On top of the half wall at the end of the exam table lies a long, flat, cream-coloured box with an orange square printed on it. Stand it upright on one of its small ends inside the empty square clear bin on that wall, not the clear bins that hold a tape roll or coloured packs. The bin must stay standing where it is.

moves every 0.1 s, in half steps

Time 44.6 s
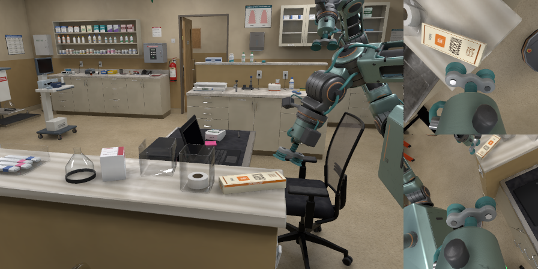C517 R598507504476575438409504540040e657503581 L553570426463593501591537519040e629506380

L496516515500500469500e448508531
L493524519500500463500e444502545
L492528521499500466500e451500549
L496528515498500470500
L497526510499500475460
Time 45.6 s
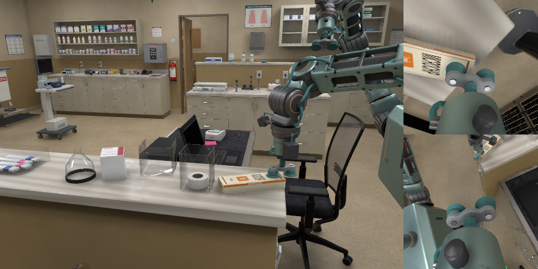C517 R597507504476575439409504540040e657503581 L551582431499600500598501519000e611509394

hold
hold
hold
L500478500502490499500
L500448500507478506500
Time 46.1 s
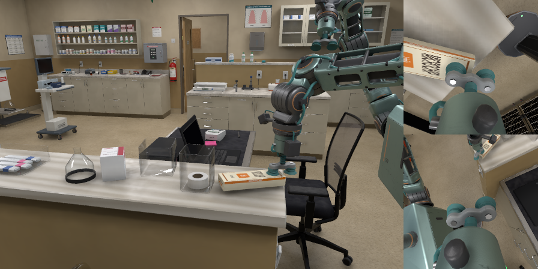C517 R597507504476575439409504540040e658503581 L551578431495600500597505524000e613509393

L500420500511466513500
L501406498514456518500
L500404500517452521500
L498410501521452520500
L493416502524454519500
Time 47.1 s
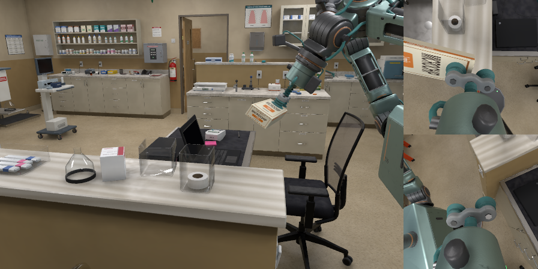C517 R598507504476575438408504540040e657503581 L547535433448584514539509592000e630504383

L469450508539462517500
L466454511541466518500
L468466510537472515500e480524476
L476478506530482512500e474528474
L485488502517492507500e483520481
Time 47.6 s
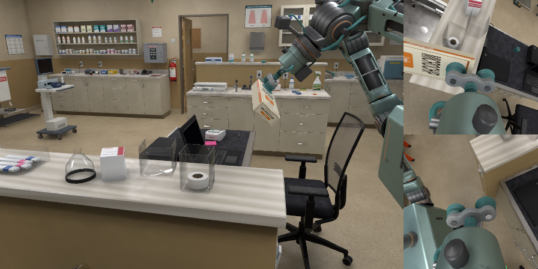C517 R597507504476575438409504540040e658503581 L539526435433572519512486598000e626508380

L496496501508500502500
L499500502506506500500
hold
L500500500506506502500
L500500500506506502500
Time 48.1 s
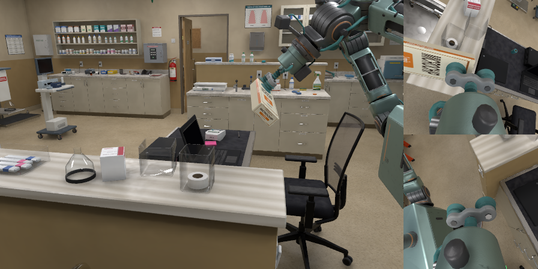C517 R598507504476575438409504540040e657503581 L539525435432571520512483598000e625508379

hold
L498498501506504500500
L479494507518500503500
L459488512529496506500e469518493
L440484514540492507500e451532490
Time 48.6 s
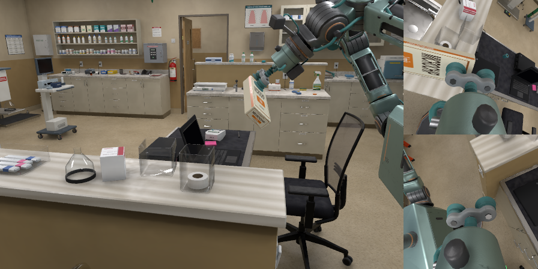C517 R598507504476575438409504540040e658503581 L535524437431568525509474596000e623510379

L424482518549488510500e437546489
L420482519553486511500e441546488
L420484519553486513500e451540490
L421486522554486515500e446546491
L425488525554486515500e427570494
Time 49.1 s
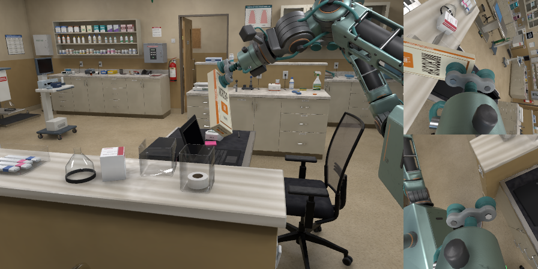C517 R598507504476575439409504540040e657503581 L512519443421546540498432573000e608520379

L425492525552486514500e410590502
L420498519552484514500e410602510
L416502518552484514500e418602519
L420502519551484516500e429594524
L423504522551482516500e440588529
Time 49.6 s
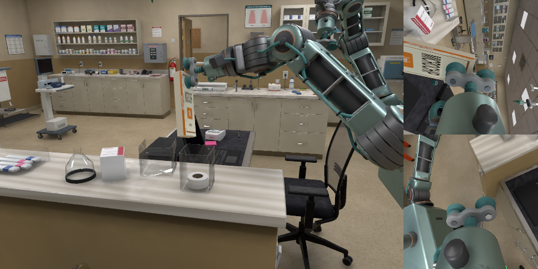C517 R597507504476575439409504540040e658503581 L490518449411521541494407535000e587543386

L425506523550482516500e449580536
L434508521543486516500e460566531
L443510517539488515500e470554527
L457506513530490512500e477540525
L470504510520492512500e482532520
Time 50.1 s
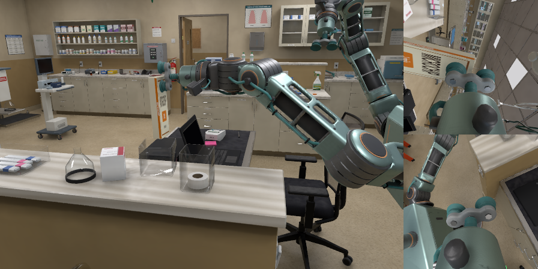C517 R597507504476575439409504540040e658504581 L475521454406504533497400502000e578557396

L486500506512496510500
hold
L502496501502498509500
hold
L500500500500498508500
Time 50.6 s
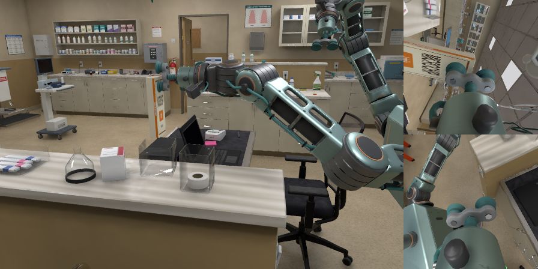C517 R598507504476575439409504540040e658503581 L474521454405501531499400499000e577559397

hold
hold
L499498502502500507500
hold
L499510502
L500530500
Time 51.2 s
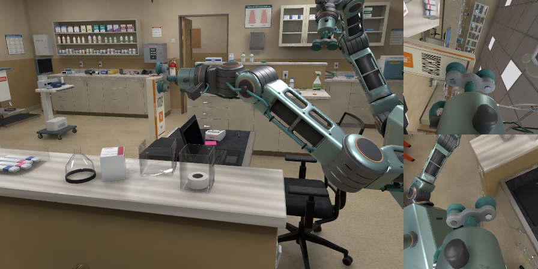C517 R598507504476575439409504540040e658503581 L474523454405500531500400499000e577560396

L498552499
L498568499502500509500e496558478
Re499500502 L498574499e499566483
L500570500e498558485
Re498496508 L500554500e502540486
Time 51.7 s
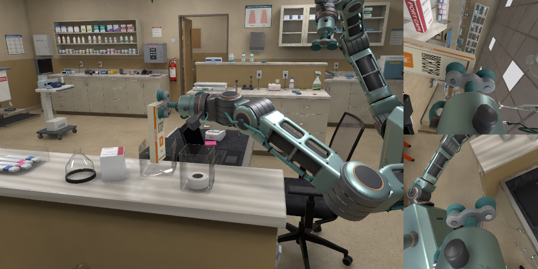C517 R597507504477575439409504540040e658504580 L473541454405499530501400499000e577573391

L501544502e501532490
Re496496507 L502526501e502518492
L500524500501500504500e501520496
Re495494509 L500512500e501510498
Le500512500
